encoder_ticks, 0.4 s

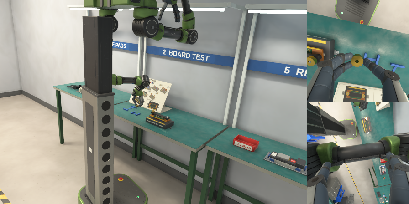R joints -2 77 129 -1 113 1, 266 -212 1620, 0 0 -100, 100 0 0, 126, tips 0 -75 146, 12 74 147, -12 74 147. L joints -22 -14 103 -32 -112 -56, 333 177 921, 3 -2 -100, -31 95 -3, 21, tips 0 19 144, 12 -19 146, -12 -18 146. Torso joints 823. Base. Camera -720 -1320 1572, 60 73 -32, 79 -61 6
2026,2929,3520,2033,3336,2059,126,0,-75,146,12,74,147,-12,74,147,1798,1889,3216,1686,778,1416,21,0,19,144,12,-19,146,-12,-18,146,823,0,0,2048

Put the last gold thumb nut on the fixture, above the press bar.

2027,2929,3521,2033,3335,2059,126,0,-75,146,12,74,147,-12,74,147,1610,2039,3102,1681,771,1379,6,0,11,142,12,-12,144,-12,-12,144,823,0,0,2048
